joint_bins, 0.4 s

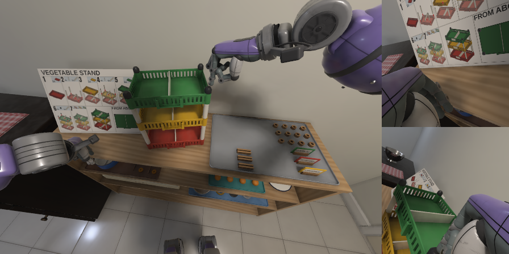R joints 96 63 -69 120 92 -48 9, 443 -93 328, 14 31 -94, 60 73 33, 0, tips 21 44 81, 17 47 124, 6 43 75, -10 40 66. L joints 101 83 -116 136 31 -79 107, 350 345 97, 0 0 -100, -77 -64 0, 26, tips 15 -26 124, 23 -68 125, 6 -67 126, -10 -40 66. Torso joints 516. Base. Head -4 50. Camera 107 -6 528, 64 -5 -76, -7 -100 0

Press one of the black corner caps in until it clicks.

125 130 128 129 126 132 129 0 128 128 128 128 128 128 128 128 128 128 128 128 128 128 128 128 128 128 128 70 128 128 128 128 128 128 128 128 128 128 128 128 128 128 128 128 128 128
